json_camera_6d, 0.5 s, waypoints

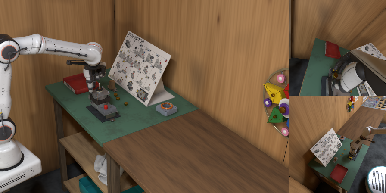R -276 -49 2277, -2 85 52, -8 -52 85, 30, tips 21 40 176, 34 92 178, 9 92 178, -14 56 90, -31 56 82. Camera 1217, 2 -87 -49
{"arm": {"position": [-0.276, -0.049, 2.277], "rotation": [-0.996, 0.026, -0.081, -0.083, -0.522, 0.849], "gripper": 0.030, "thumb": [0.021, 0.040, 0.176], "index": [0.034, 0.092, 0.178], "middle": [0.009, 0.092, 0.178], "ring": [-0.014, 0.056, 0.090], "little": [-0.031, 0.056, 0.082]}}

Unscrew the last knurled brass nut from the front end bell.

{"arm": {"position": [-0.278, -0.049, 2.276], "rotation": [-0.968, -0.136, 0.210, 0.250, -0.503, 0.827], "gripper": 0.030, "thumb": [0.021, 0.041, 0.176], "index": [0.034, 0.092, 0.178], "middle": [0.009, 0.092, 0.178], "ring": [-0.014, 0.056, 0.093], "little": [-0.030, 0.056, 0.084]}}
